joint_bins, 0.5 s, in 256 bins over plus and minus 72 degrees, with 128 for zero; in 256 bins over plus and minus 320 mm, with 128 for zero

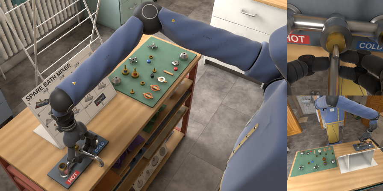R joints 106 -6 -117 77 -67 36 -95, 721 226 73, -25 0 -97, -3 -100 1, 12, tips 0 -19 158, 15 16 159, -15 16 160. Torso joints 688. Base. Camera 175 694 1192, 33 -58 -74, -88 -48 -1

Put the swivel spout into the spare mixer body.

128 128 128 128 128 128 128 35 128 120 131 128 135 131 128 135 131 128 128 128 128
